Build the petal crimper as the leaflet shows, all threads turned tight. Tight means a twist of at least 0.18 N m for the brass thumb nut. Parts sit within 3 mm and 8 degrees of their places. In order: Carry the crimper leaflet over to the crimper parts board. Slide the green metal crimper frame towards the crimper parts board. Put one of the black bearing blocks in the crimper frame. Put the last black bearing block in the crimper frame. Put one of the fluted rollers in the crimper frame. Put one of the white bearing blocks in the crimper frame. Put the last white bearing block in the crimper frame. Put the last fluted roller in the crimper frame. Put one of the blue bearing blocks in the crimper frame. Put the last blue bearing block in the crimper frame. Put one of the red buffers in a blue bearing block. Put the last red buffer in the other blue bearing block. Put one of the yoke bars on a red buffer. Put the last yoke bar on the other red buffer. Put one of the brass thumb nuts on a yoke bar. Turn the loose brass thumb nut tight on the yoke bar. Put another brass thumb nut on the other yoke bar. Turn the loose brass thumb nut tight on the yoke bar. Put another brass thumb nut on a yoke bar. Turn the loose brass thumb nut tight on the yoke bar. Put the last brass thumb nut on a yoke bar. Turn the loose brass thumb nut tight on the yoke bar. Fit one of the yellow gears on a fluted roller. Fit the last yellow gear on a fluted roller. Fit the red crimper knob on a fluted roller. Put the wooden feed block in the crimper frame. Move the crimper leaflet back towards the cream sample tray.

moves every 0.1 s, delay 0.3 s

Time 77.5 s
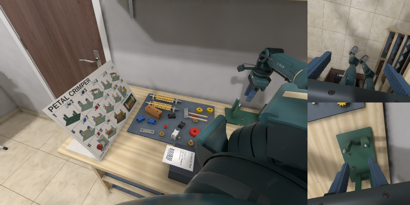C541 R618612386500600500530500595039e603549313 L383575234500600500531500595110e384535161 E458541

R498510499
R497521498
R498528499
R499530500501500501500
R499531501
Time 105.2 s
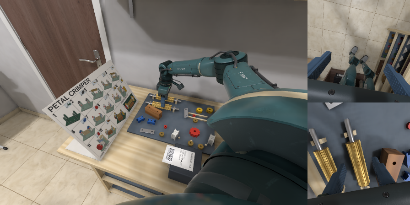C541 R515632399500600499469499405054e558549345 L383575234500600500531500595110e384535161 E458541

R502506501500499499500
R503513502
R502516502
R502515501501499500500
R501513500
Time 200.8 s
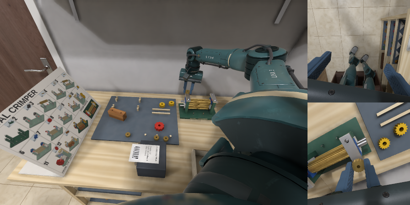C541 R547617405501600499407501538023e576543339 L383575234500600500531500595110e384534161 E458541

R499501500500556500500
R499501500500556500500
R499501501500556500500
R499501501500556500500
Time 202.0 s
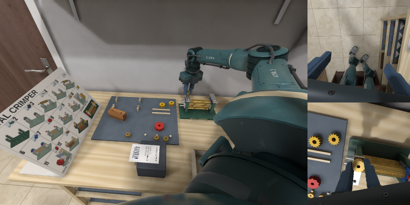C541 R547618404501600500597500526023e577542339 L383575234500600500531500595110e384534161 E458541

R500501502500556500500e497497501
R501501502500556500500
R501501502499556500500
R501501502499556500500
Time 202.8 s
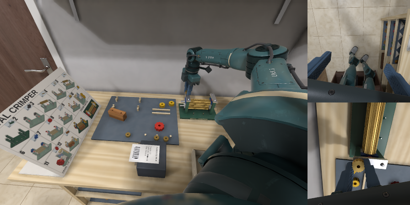C541 R547618404501600500518499402023e576542339 L383575234500600500531500595110e384534161 E458541

R501501501499552500500e498498502
R501501500499533500500
R501501500
R501501500500502500500
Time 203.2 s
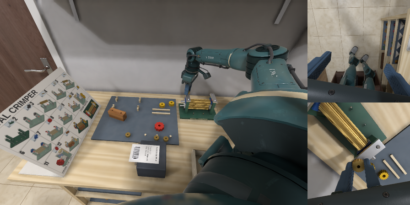C541 R547618404500600500439500421023e576542339 L383575234500600500531500595110e384534161 E458541

hold
hold
R501501500500490500511
R501501500500478500500
R500501500500462500500
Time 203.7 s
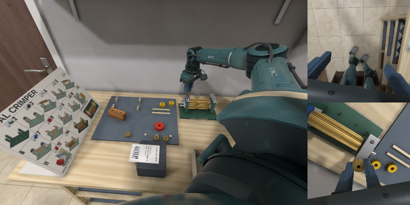C541 R547617404501600500425500434023e576541339 L383575234500600500531500595110e384534161 E458541

R499500500500448500500
R499500500500441500500
R500500500500440500500
R500500500500440500500e500499500
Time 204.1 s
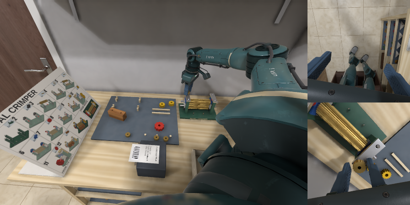C541 R547618404501600500449500414034e576542339 L383575234500600500531500595110e384534161 E458541

R500500500500440500500
R499499500500441500500
R500500500500441500500
R500500501500440501500
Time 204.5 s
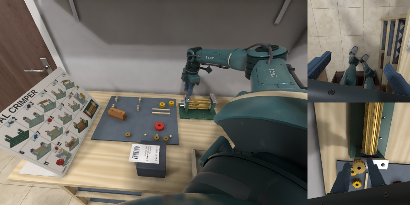C541 R547618404501600499534499406034e576542339 L383575234500600500531500595110e384534161 E458541

R500500501500440501500e500498500
R500500500500440500500
R499500500501440500500
R500500499500440500500
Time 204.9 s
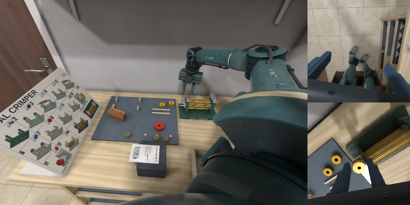C541 R547618404501600499590499456034e576543339 L383575234500600500531500595110e384534161 E458541

R501500500500441500500
R500500500500441500500
R500500500500440500500
R500500500500440500500e501498499
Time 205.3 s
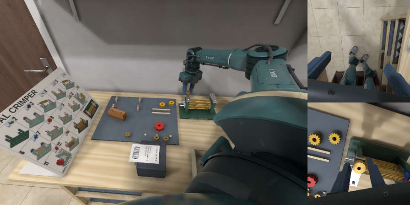C541 R547618404501600500591499542034e576542339 L383575234500600500531500595110e384534161 E458541

R500500500500441501500
R500500500500441501500
R501500500500440500500
R500500500500440500500
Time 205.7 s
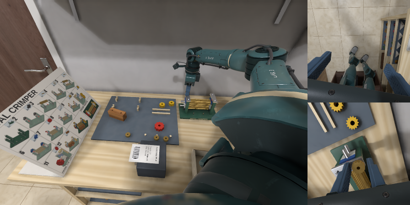C541 R547618404501600500513500599034e576543339 L383575234500600500531500595110e384534161 E458541

R500500500500440500500
R500500500500440500500
R500500500500444500467e500497500
R500500500500465500500
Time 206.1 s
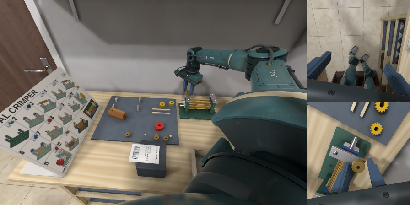C541 R547618404501600500440501580034e576543338 L383575234500600500531500595110e384534161 E458541

hold
R500500500500498500500
R500500500500504500500
R500500500500524500500
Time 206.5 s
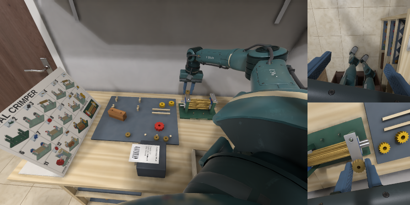C541 R547618404501600500400501508024e576542339 L383575234500600500531500595110e384534161 E458541

R500500500500545500500
R500500500500555500500
R500500500500556500500
R499500500500556500500
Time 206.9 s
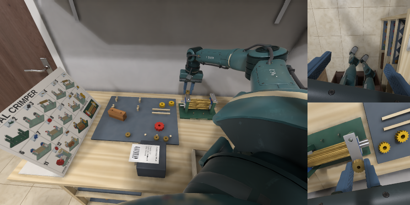C541 R547618404501600499402501521023e576543339 L383575234500600500531500595110e384534161 E458541

R499500500500557500500
R499500501500557500500
R499500501500557500500e499497501
R499500501500557500500
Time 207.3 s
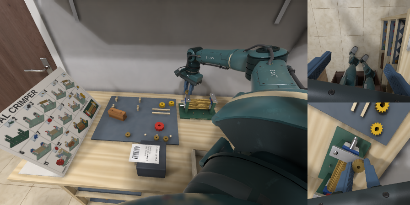C541 R547618404501600500440501580022e576543338 L383575234500600500531500595110e384534161 E458541

R499500501500557500500
R499500501499557500500
R499500501499557500500
R499500502500557500500
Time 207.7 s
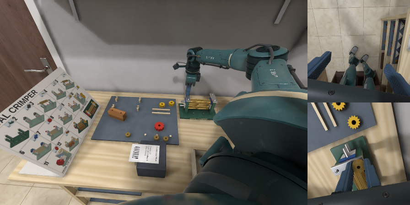C541 R547618404501600500530500595022e576542339 L383575234500600500531500595110e384534161 E458541

R499500502500557500500e498498502
R499500502500557500500
R500500502500557500500
R500500502500557500500
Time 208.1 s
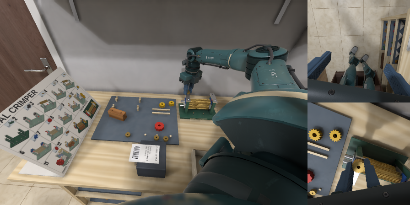C541 R547618404501600499587500550023e576543339 L383575234500600500531500595110e384534161 E458541

R500500502500557500500
R500500502500557499500
R500500502500557499500e498496502
R500500502500557500500
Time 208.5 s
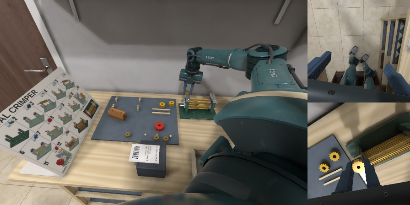C541 R547618404500600499591499459022e576542339 L383575234500600500531500595110e384534161 E458541

R500500501500558500500
R500500501500557500500
R500500501500557500500
R500500501500557500500
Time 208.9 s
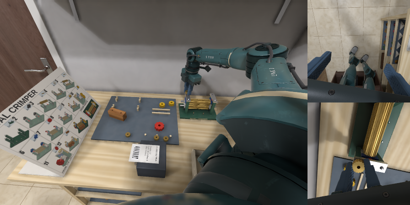C541 R547618404500600499530499404022e576541339 L383575234500600500531500595110e384534161 E458541

R500500501500553500500
R500500501500534500500
hold
hold
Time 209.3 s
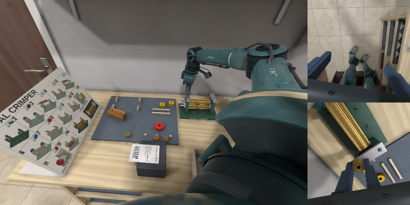C541 R547618404501600500457500410022e576542339 L383575234500600500531500595110e384534161 E458541

hold
R500500500500490500511
R500500500500478500500
R500500500499462500500
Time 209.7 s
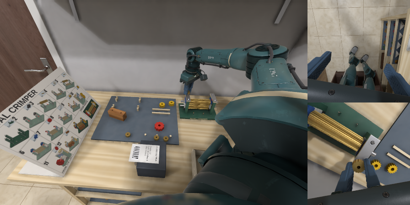C541 R547618404501600500425500434022e576542339 L383575234500600500531500595110e384534161 E458541

R500500500500448500500e499498502
R500500500500442500500
R500500500500440500500
R501501500500440500500
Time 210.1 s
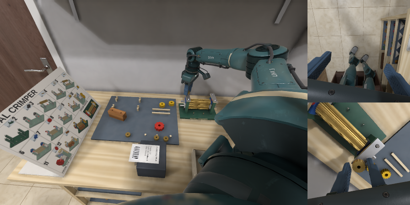C541 R547618404501600499449500414033e576542339 L383575234500600500531500595110e384534161 E458541

R501500500500440500500
R500500500500440500500
R500500500500440500500
R500500500501441500500e501498501
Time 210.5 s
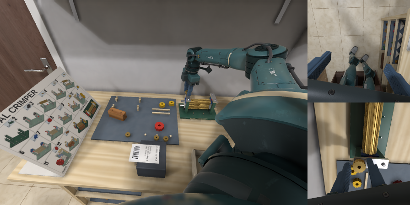C541 R547618404501600499534499406033e576542339 L383575234500600500531500595110e384534161 E458541

R500500500501441501500
R500500500500440501500
R500500500500440500500
R500500500500440500500
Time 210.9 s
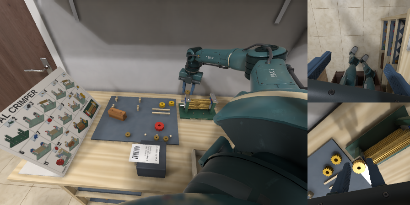C541 R547618404501600499590499457033e576542339 L383575234500600500531500595110e384534161 E458541

R500500500500440500500
R500500500500441500500
R500500500500441500500e500498500
R500500500500440500500
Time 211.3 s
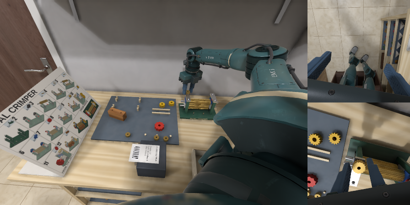C541 R547618404501600500591500542033e576542339 L383575234500600500531500595110e384534161 E458541

R500500500500440500500
R500500500500440500500
R500500500500440501500
R500500500500440500500
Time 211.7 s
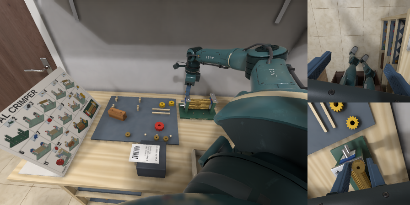C541 R547618404501600499514500599033e576542339 L383575234500600500531500595110e384534161 E458541

R500500500500441500500
R500500500500441500500e500497500
R500500500500444500467
R500500500500464500500
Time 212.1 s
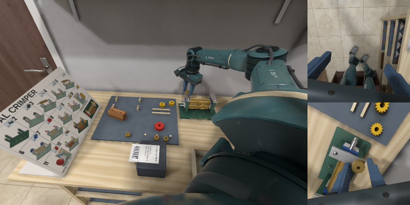C541 R547618404501600500432501573033e576543339 L383575234500600500531500595110e384534161 E458541

hold
R500500500
R500500500500504500500
R500500500500524500500
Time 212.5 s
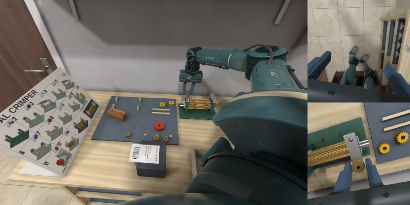C541 R547618404501600500400501508024e576543339 L383575234500600500531500595110e384534161 E458541

R500500500500545500500
R500500500500555500500
R500500500500556500500
R500500500500557500500
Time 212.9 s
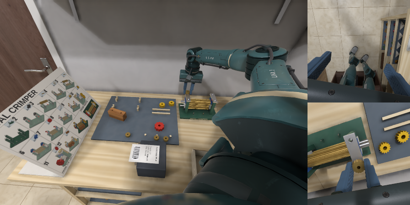C541 R547618404501600500401501512023e576543339 L383575234500600500531500595110e384534161 E458541

R499500500500557500500
R499500500500557500500e499496502
R499500500500557500500
R499500501500557500500
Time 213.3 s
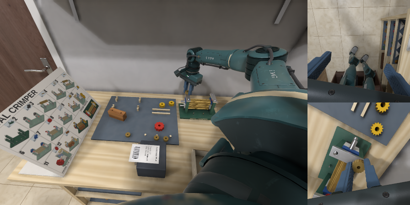C541 R547618404501600500448501586023e576543338 L383575234500600500531500595110e384534161 E458541

R499500501500557500500
R499500501500557500500
R499500501500557500500
R499500501500557500500
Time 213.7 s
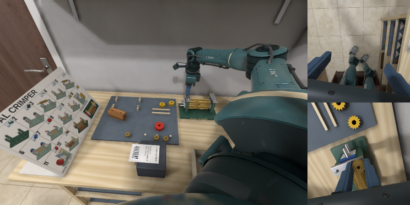C541 R547618404501600500520500598023e576542339 L383575234500600500531500595110e384534161 E458541

R500500501500557500500
R500500501500557500500
R500500501500557500500e499497502
R500500501500557500500
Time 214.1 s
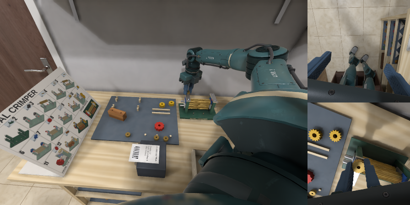C541 R547618404501600500591500541023e576542339 L383575234500600500531500595110e384534161 E458541

R500500501500557500500
R500500501499557500500
R500500501499557500500
R500500501500557500500
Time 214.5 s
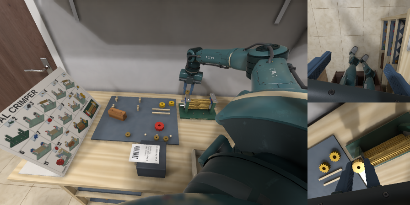C541 R547618404501600500595499469023e576542339 L383575234500600500531500595110e384534161 E458541

R500500501500557500500
R500500501500557500500
R500500501500557500500e499497502
R500500501499557500500
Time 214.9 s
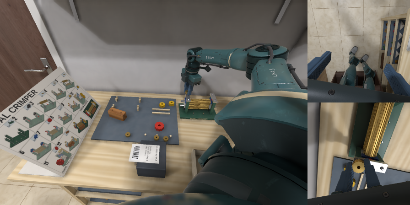C541 R547618404500600500539499408023e576542339 L383575234500600500531500595110e384534161 E458541

R500500500499553500500
R500500500500534500500
hold
R500500500500502500500
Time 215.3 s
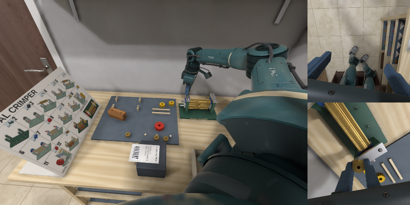C541 R547618404501600500448500415023e576541339 L383575234500600500531500595110e384534161 E458541

hold
R500500500500498500511
R500500500500490500500
R500500500500479500500
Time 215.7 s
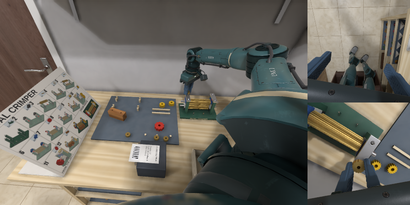C541 R547618404501600500425500434023e576541339 L383575234500600500531500595110e384534161 E458541

R500500500500463500500
R500500500500448500500
R501500500500442500500
R501500500500441500500e499499502
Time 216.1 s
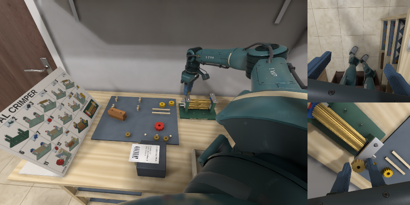C541 R547618404501600500442500419034e576541339 L383575234500600500531500595110e384534161 E458541

R500500500500440500500
R499500500500440500500
R500500500500440500500
R500500500500440500500
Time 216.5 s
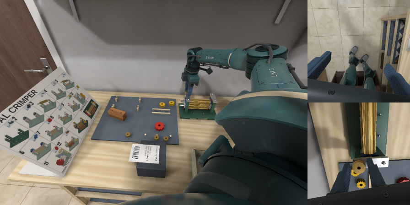C541 R547618404501600499523499403034e576542339 L383575234500600500531500595110e384534161 E458541

R500500500500441500500
R500500500500440501500
R500500500500440501500e500497501
R500500500501440500500
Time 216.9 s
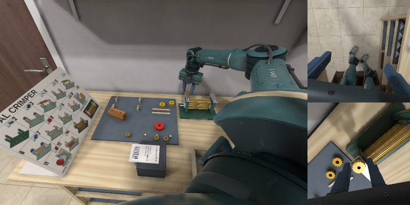C541 R547618404501600499590499456034e576542339 L383575234500600500531500595110e384534161 E458541

R499499500501440500500
R501500500500440500500
R501500500500441500500
R500501500500441500500
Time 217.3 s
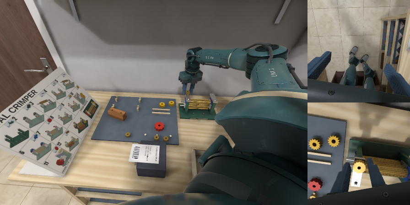C541 R547618404501600500590499543034e576542339 L383575234500600500531500595110e384534161 E458541

R500500500500440500500
R500500500500440500500
R500500500500440500500
R500500500500441500500e499497502
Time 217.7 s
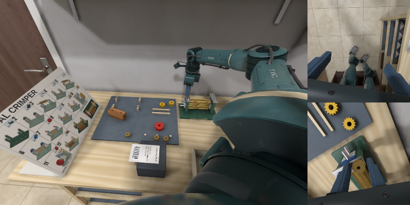C541 R547618404501600500525500597034e576543338 L383575234500600500531500595110e384534161 E458541

R500500500500441500500
R499499500500440500500
R500500500500440500500
R500500500500444500467
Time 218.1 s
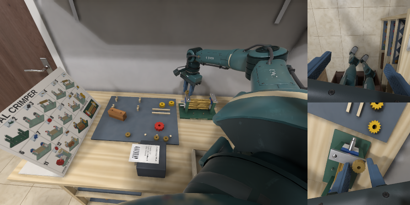C541 R547618404501600500441501580034e576543338 L383575234500600500531500595110e384534161 E458541

R501501500500465500500
R500500500500487500500
hold
R500500500500504500500
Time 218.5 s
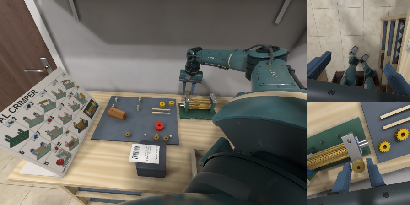C541 R547618404501600500402501518032e576543338 L383575234500600500531500595110e384534161 E458541

R500500500500524500500
R500500500500545500500
R500500500500555500500
R500500500500557500500
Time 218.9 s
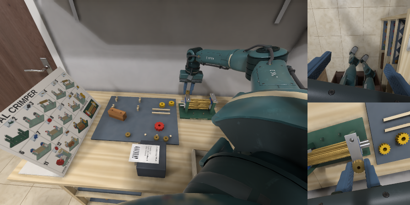C541 R547618404501600500401501512023e577543338 L383575234500600500531500595110e384534161 E458541

R500500500500557500500e499497502
R500500500500557500500
R500500500500557500500
R500500500500557500500
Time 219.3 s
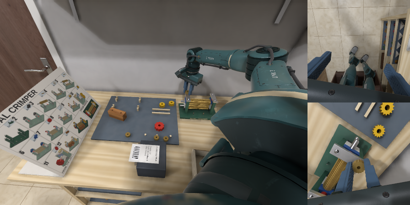C541 R547618404501600500440501580023e577543338 L383575234500600500531500595110e384534161 E458541

R500500500500557500500
R500500500500557500500
R500500500500557500500
R500500500500557500500e499497502
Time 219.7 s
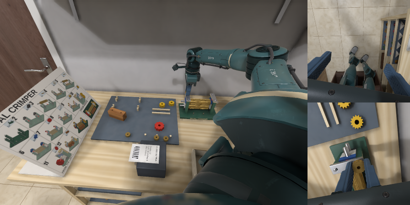C541 R547618404501600500520500598023e576542338 L383575234500600500531500595110e384534161 E458541

R500500500500557500500
R500500500500557500500
R500500500500557500500
R500500500500557500500
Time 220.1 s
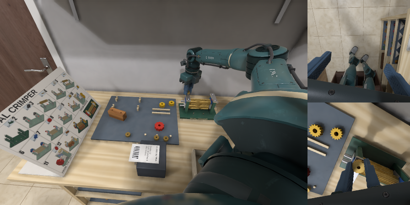C541 R547618404501600500581499559023e576542339 L383575234500600500531500595110e384534161 E458541

R500500501500557500500
R500500501500557500500
R500500500500557500500
R500500500500557500500e500495501
